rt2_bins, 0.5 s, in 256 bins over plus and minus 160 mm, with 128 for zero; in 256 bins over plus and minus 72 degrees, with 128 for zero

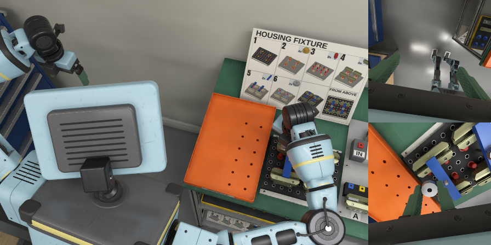R 506 -404 142, 1 0 -100, -35 -94 0, 28. L 414 292 362, 0 0 -100, 0 -100 0, 110. Base. Camera -37 -343 1294, 40 22 -89, 35 -93 -8

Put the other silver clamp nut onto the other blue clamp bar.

0 108 108 112 128 128 161 254 128 128 128 128 128 128 0 128 128 128
